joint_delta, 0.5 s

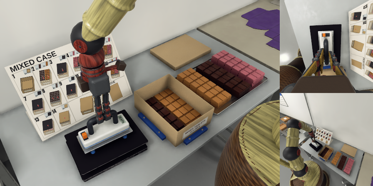R joints -35 19 33 91 0 37 -48, 493 328 183, 0 0 -100, 99 -11 0, 17. Torso joints 367. Base. Camera -6 545 778, 58 -43 -69, -60 -80 -1

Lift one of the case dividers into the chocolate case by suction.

R552370501610499519696492 B500500500
